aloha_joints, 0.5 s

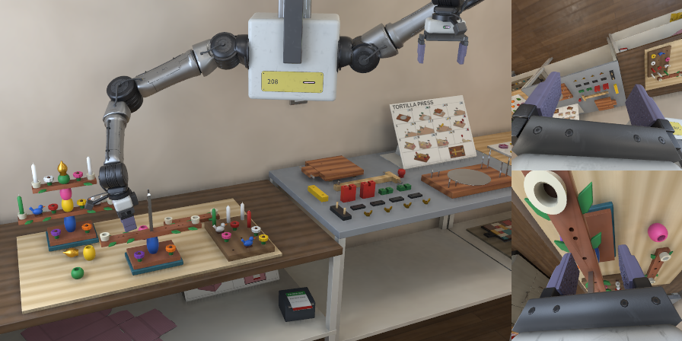R joints 35 67 -69 80 85 -60 -111, 401 -506 163, -9 15 -98, -87 -48 0, 58. L joints -9 124 23 106 126 -91 26, 405 414 718, 0 0 -100, 0 -100 0, 94. Torso joints 615. Base. Camera 1999 90 1037, -92 -10 -39, -11 99 0
[-0.155, 2.171, 0.405, 1.855, 2.197, -1.586, 0.462, 1.00, 0.607, 1.168, -1.199, 1.400, 1.483, -1.053, -1.933, 0.62, 0.615, 0.000, 0.000, 0.000]

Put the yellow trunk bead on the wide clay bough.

[-0.155, 2.171, 0.405, 1.854, 2.197, -1.587, 0.462, 1.00, 0.485, 1.280, -1.274, 1.627, 0.595, -0.899, -1.290, 0.62, 0.615, 0.000, 0.000, 0.000]
